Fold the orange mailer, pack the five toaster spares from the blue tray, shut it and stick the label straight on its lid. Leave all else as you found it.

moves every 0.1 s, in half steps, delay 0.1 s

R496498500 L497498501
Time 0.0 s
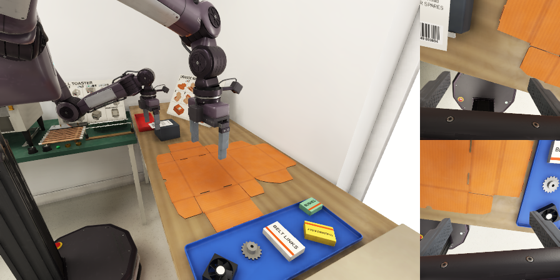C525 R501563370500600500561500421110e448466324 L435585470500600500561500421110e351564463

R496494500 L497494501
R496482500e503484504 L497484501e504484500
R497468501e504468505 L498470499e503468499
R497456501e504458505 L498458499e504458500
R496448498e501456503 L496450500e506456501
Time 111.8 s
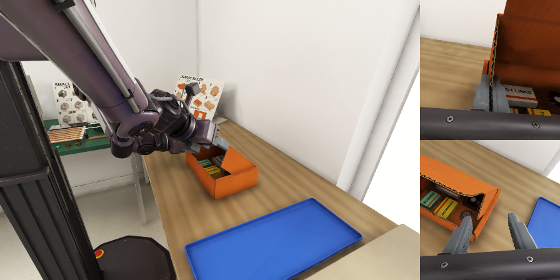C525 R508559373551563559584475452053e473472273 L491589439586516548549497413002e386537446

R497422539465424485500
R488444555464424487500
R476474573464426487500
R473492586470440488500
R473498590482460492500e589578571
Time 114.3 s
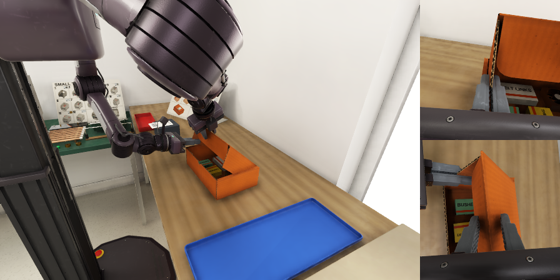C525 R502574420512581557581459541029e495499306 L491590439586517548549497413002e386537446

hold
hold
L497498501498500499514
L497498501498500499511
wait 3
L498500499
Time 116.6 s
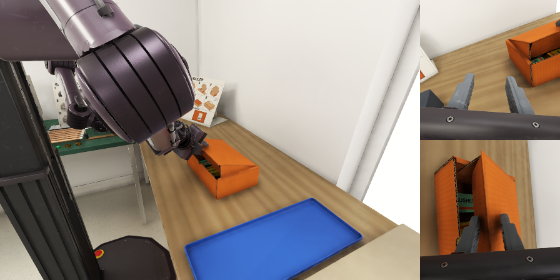C525 R496588417540557572557423529029e483511303 L447578450591528531516546413044e347512476

L449490552538522523500
L447490551538524523500
L446490553537524525500
R500498500497500505500 L448490553537524525500
R494498499488500526500 L448490553537524525500
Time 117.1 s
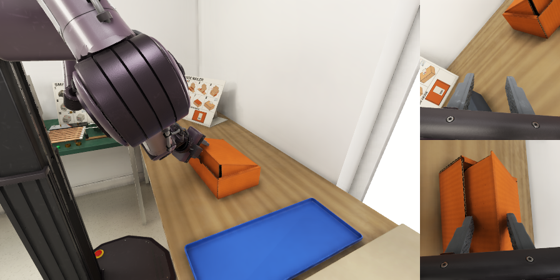C525 R496589417540557572557423529046e483511303 L434576464589538523486572432044e347496492

R489496496478500545514 L450494554538522523500
R489496494474498552500e539464508 L452502558538522523500
R490496492474500552500 L456508560536522522500
R491502491473500549500 L463516564525516516500
R490510490476500544500 L469522565515508510500
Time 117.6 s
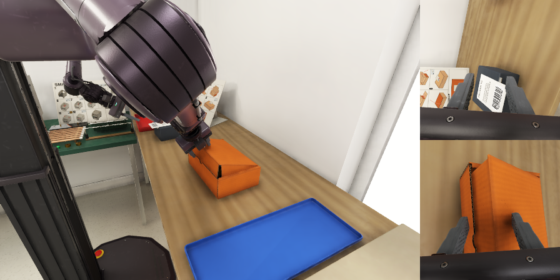C525 R494588417511581557582460541061e492503306 L420576482583553519454583469044e354476506

R485516490483500532500 L473524565509504505500
R482522488489500519500 L476522560
R487522491 L484512533
R492520493
R496520495
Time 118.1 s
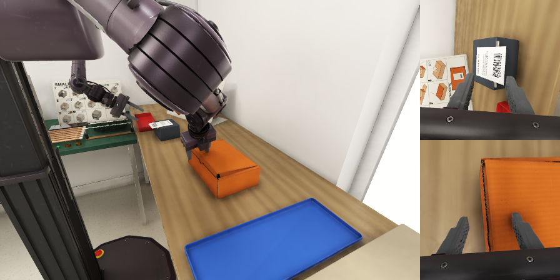C525 R491592415494588547588482545061e493504311 L414582496582554519451583475044e356475507

R497518496
R498516499 L501498498
R498514499
hold
R499496497499500502500
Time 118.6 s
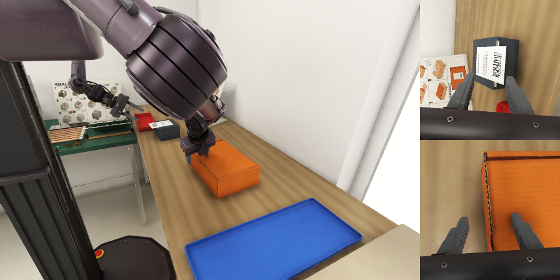C525 R491596415494588548588482544060e492506311 L414581496582554519451583475044e356474507

R502456496500508504500
R511414497501518507460e513468480
R533404486499532511460
R555414478498542512460
R570426472499544513500
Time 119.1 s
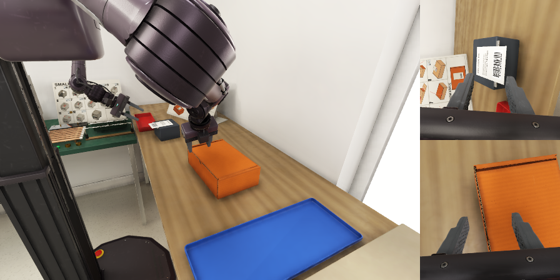C525 R494582413496588548594487532060e494500307 L414582496582554519451583475044e356475507

R580432471499546513460
R581436469499546513461
R573442471500540512500
R542466482501524507500
hold
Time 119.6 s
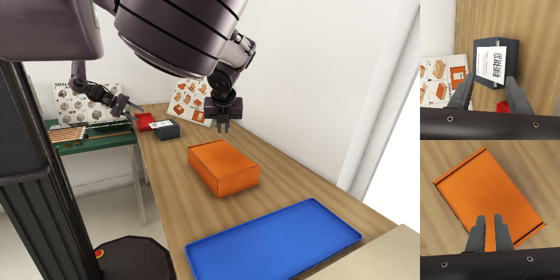C525 R515563406506588547599499490005e495492301 L414582496582554519451583475044e356474507

hold
hold
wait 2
R499498497
hold
R501500498
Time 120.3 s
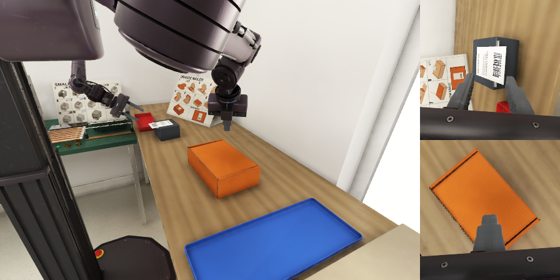C525 R517562405506588547599500486000e495492301 L414581496582554519451583475044e356474507

R504500497 L499498497
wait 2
L499500497
hold
L505508503497506496500
L518528512495520488500
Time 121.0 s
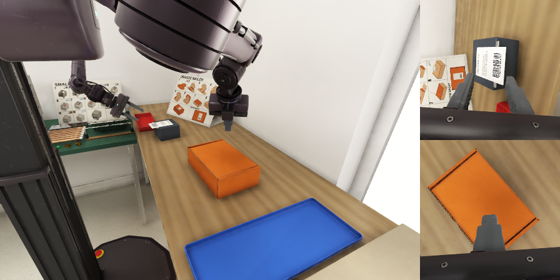C525 R517562405506588547599500486000e495491301 L414582496582554518451583475044e355475507

L531544519493530483500
L542544514493530483500
L545534504494524485500
L538522498498514492500
L525510496501504498460
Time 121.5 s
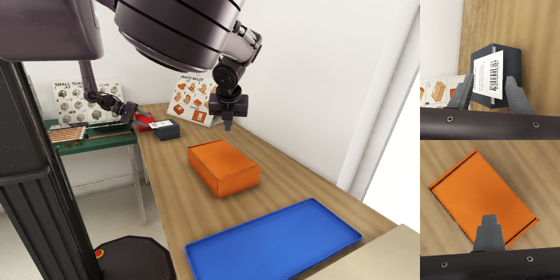C525 R517562405506588547599500486000e495491301 L425592499591542495458589481044e354488501

L511502497502500501460
L501500498499500502460
hold
L498498499500500500460
hold
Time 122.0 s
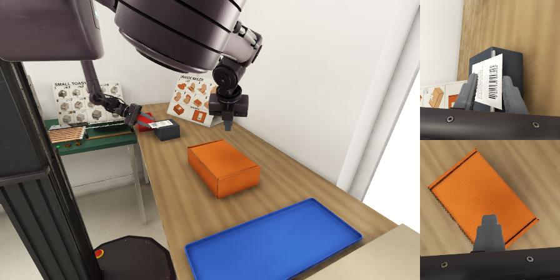C525 R517562405506588547599500486000e495491301 L427594499590542494457588481027e354489502

hold
hold
hold
hold
hold
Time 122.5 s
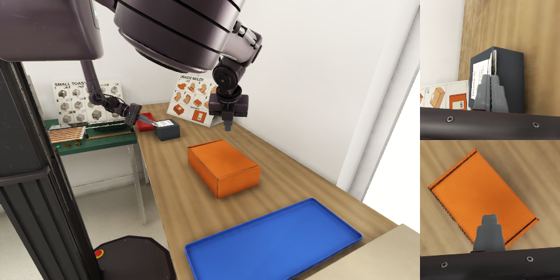C525 R517562405506588547599500486000e496492301 L427593499591542494458589481000e354489502

L497454496
L500410491
L517418466503500499500
L543444439
L558472423504500493500
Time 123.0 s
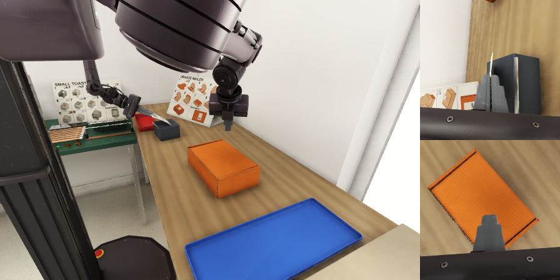C525 R517562405506588547599500486000e495492301 L430579495591542495458589482000e358475508

L568492418506502489500
L573500417504502489500
L573500417503502490500
L573500417505502491500e503572470
L571502416505500491500e509576466
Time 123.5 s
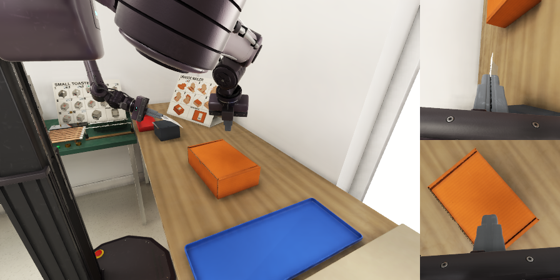C525 R517562405506588547599500486000e495491301 L448577475594534496465593486000e355488502

L570502418505500491500
L570502418506502489500
L570502418506502489500
L571502416505502491500
L571500416505502491500
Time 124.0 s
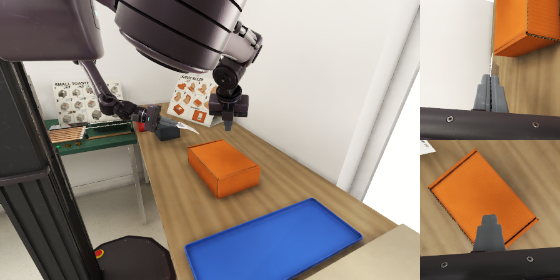C525 R517562405506588547599500486000e495491301 L471578449597525497475596492000e361514487

L570500418505502491500
L569502419505502491500
L569502419505500491500
L572502419505500491500
L569504419504502493500
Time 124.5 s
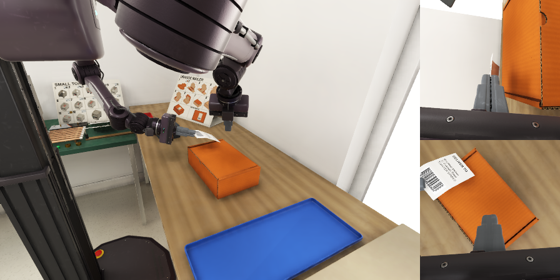C525 R517562405506588547599500486000e495491301 L490578429599517497483598496000e371528472

L563516427502502496500
L553528438501500498500
L529520464
hold
L496498503
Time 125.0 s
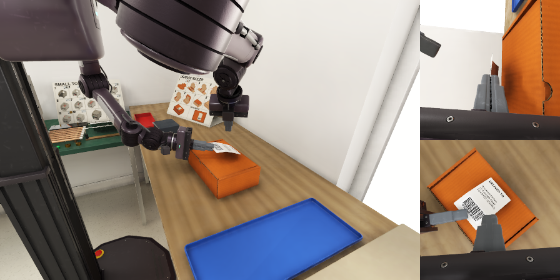C525 R518562405506588547599500486000e495491301 L506583411599513497487599499000e386536454

hold
hold
hold
L499500502
L498500504
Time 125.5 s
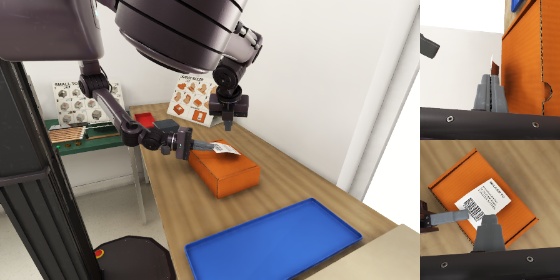C525 R517562405506588547599500486000e495491301 L506583411599513497487599499000e386536455

L495498504
hold
hold
hold
R505536523 L498512499499500502500
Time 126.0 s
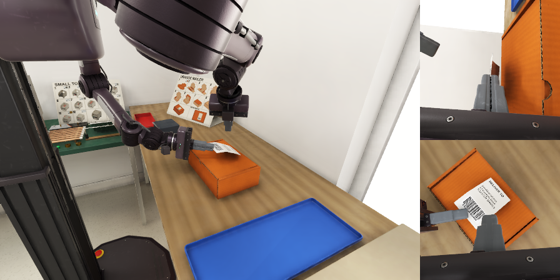C525 R517562405506588547599500486000e495491301 L506583412599513497487599499000e386536455

R512572545 L498524499498500504500
R512586552498498499500e512540561 L497530501496500507500
R517582553498498499500 L493528501494500511500
R515582552 L491524500494500511500
R511578547 L492520498495500509500
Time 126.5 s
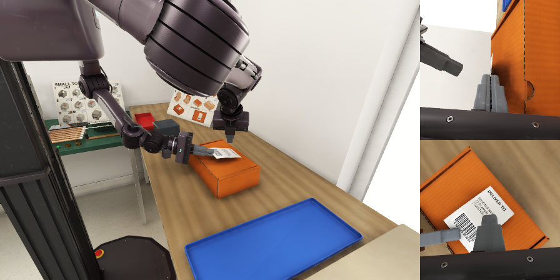C525 R521580416506588546599500488000e498500313 L506589411598519496481598496000e386536453

R505556528 L495510497
R501530507501500498500
R498520499 L497500501
R498516499 L497498501500500500514
R497508501 L499494502500500500513
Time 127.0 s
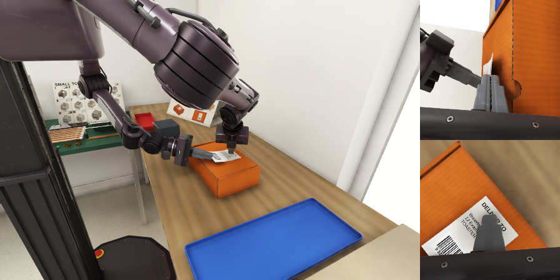C525 R523594422506588547599500488000e497506322 L505592411597522496477597494000e386537453

L499492502
hold
L495496502
L478492502
L458490502
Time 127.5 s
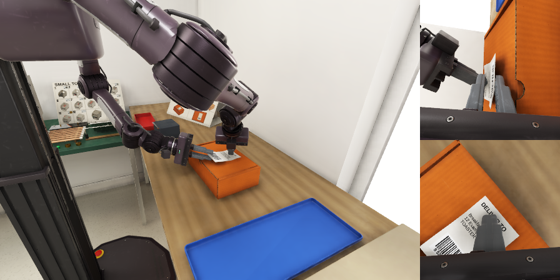C525 R523594422506588547599500488000e496506322 L505591411597522496478597494013e386536454

L440486506e462490527
R497502501 L428482506
R492488498 L424480509
R482474492 L427476512501500498540
R467478484 L434470525501500498540
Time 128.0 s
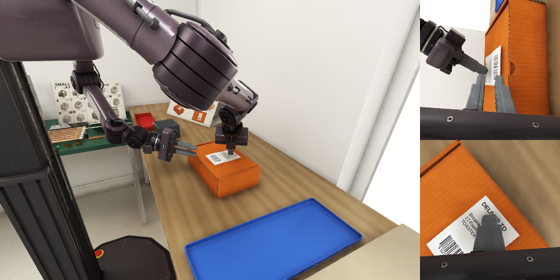C525 R522592422506588547599500488000e496506320 L486586413597523495477597494013e371532462

R455494478 L440466535500500500540
R466508483 L445464543500500500540
R484518491 L449464547499500497540
R492520498 L452464551499500497529
R497516501 L454466546
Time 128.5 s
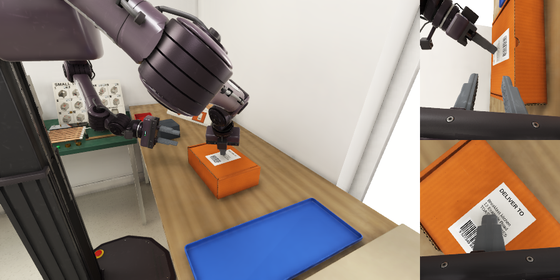C525 R515593418506588547599500487000e494506316 L472578422597523495477597494040e361524473

L472478526
R496502498
R491488495e505490496 L500500500
R482474490
R470476484
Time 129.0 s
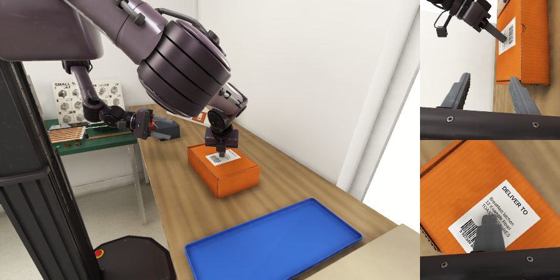C525 R514594417506588547599500488000e494506316 L466573429597522495478597494055e357517480

R455494478
R467508482
R482518490
R493520496
R496518500
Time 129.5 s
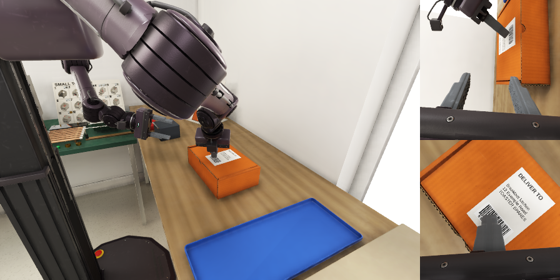C525 R506593413506588547599500488000e492505310 L465573428597522495478597494055e357517480

R500508500
R498498499500498500500
R499464497500496500500
R505426491503494499540
R518418471504492500540
